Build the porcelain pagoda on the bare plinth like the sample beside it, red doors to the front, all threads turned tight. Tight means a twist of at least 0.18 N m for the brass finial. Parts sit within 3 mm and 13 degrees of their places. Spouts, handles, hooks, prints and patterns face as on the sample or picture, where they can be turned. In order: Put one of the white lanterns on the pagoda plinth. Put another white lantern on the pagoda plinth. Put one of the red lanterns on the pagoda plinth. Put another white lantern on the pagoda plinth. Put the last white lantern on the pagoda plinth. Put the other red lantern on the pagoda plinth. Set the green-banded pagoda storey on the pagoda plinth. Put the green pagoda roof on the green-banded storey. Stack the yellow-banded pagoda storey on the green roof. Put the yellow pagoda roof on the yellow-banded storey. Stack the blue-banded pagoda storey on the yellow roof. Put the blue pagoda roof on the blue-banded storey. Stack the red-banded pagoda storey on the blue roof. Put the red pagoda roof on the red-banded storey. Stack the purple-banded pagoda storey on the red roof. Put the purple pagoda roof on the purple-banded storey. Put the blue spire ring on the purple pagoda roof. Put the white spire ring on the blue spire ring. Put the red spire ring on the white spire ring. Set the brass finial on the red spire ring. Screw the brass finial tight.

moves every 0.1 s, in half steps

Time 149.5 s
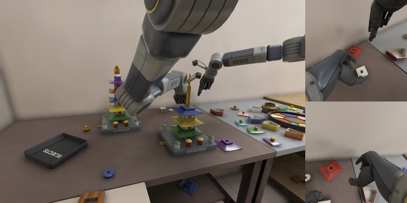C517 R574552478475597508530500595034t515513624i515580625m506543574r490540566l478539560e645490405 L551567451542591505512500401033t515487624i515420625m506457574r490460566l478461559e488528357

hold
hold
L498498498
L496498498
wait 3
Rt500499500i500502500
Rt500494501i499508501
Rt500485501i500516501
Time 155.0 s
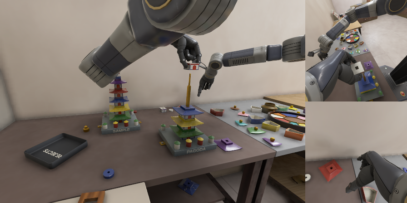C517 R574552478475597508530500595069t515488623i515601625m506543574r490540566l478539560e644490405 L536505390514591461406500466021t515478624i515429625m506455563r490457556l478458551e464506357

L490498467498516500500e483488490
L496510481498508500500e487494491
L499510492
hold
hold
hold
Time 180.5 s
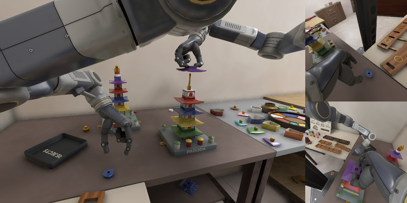C517 R535509385515586452404500470015t517526607i517566608m506545563r490543556l478542551e625487411 L473568345497594465401501511029t515484624i515423626m506457574r490460566l478461559e445506296

L470528459502508500500
L483516474500504502500
L495506487500502502500
hold
hold
hold
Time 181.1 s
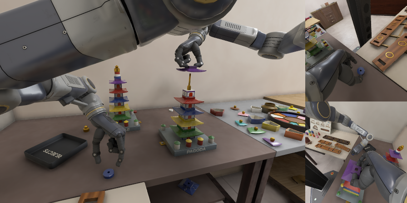C517 R535509385515586452404500470015t517526607i517566608m506545563r490543556l478542551e625487411 L470571340495594466401500514029t515484624i515423626m506457574r490460566l478461559e446506291

hold
R504498498 L504500500
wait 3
Li500498500
Lt500506501i500491501
Lt500517502i500481501
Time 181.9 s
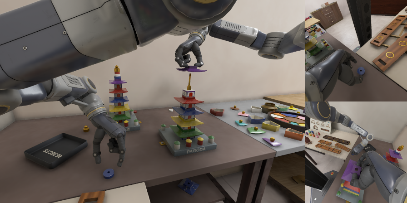C517 R535509385515586452404500470015t517526607i517566608m506545563r490543556l478542551e626487411 L470572340495594466401500514035t515487625i515418626m506457574r490460566l478461559e446507291

Lt500521500i500476498
Lt500522498i500481497
hold
hold
hold
hold
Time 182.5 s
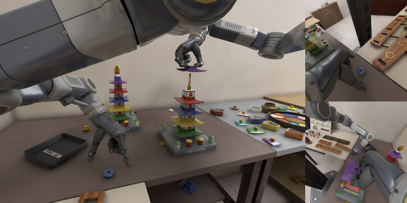C517 R535509385515586452404500470015t517526607i517566608m506545563r490543556l478542551e626487411 L470572340495594466401500514071t515512623i515395624m506457574r490460566l478461559e446507291

R502506498502502500500 L502500498t500488501i500508501
R502514500 L502502498t500484501i500511502
R504524500500502500500 L502502498t500485499i500512501
R504532498 L500502498t500490494i500513493
R502540498 L502502498t500489486i500512490
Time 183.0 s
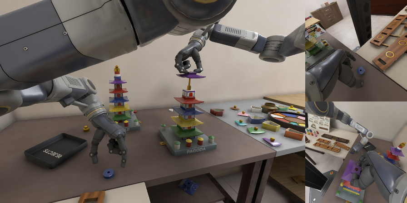C517 R535515385514587452404500472015t517526607i517566608m506545563r490543556l478542551e627490411 L470572340495594466401500514043t515493621i515413622m506457574r490460566l478461559e446507291

R502544498 L502504498t501490484i501512483
R502542498 Lt500493489i501509488
R502538498e502516496 L502502496t500497498i501503498m500500499r500500499
R502528498 L502502496t500498498i500501498m499500500r500499500
R502520498 L502502498t500498500i500501499
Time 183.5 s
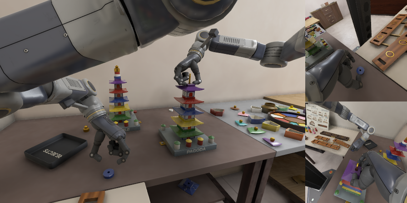C517 R535525385514587452404500472015t517526607i517566608m506545563r490543556l478542551e627496409 L470573340495594466401500514029t516484608i516423610m506457574r490460566l478461559e446507291

R502510498 L502502498t500493498i501507496m500500498r500499498l501500498
L502504498t500499499i500501499m501500500r500501500l501500501
L500504498t501497498i501502498r500501500l501500500
L500502498t501502499i500497500l500500502
L502502498m500500501r500500501
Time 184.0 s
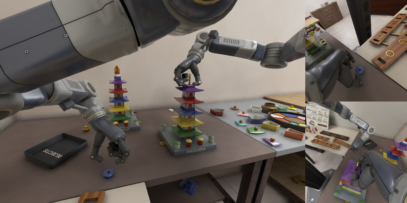C517 R535526385514587452404500472015t517526607i517566608m506545563r490543556l478542551e627497409 L470575339495594466401500514024t516480606i517425607m507457574r490460566l479461559e446508291

L502504498t500502500
hold
L502502498
L502508496
L501514494
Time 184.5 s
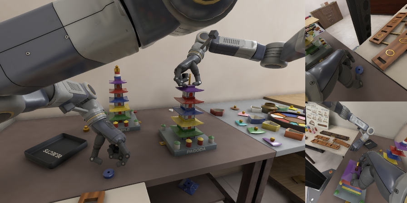C517 R535526385514587452404500472015t517526607i517566608m506545563r490543556l478542551e627497409 L470576339495594466401500514026t516482606i516424608m507457574r490460566l479461560e447509291

L501522494
L501530492t500496500i500504500
L501526492t500495500i500505500
L501516494
L500508496i500505500
